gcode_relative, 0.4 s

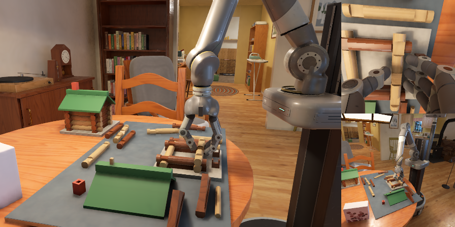R 416 60 77, -3 0 -100, -97 23 3, 27, tips 0 -27 175, 30 23 178, 0 23 178, -30 23 177. Base. Camera 566 832 404, -6 -96 -27, -100 5 2

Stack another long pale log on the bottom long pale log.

G91 G1 X-1.2 Y-6.4 Z42.7 A0.0 B-0.1 C-1.0 S29.2
M100 (thumb) 0.0 -1.3 0.6
M100 (ring) 0.0 0.5 1.0
